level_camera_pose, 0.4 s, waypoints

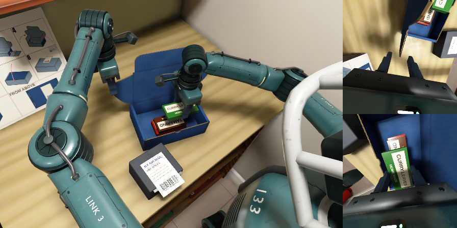R 114 646 500, -1 100 0, -39 -1 92, 54. L -107 570 506, 9 100 3, 38 0 -93, 43. Base. Camera 758, 10 80 59, 99 -13 0
R528662375499600500461499592054 L473643377509600503538500407043 B500500500

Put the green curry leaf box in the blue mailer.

R522661374499600500461500592052 L477643379509599504538500407037
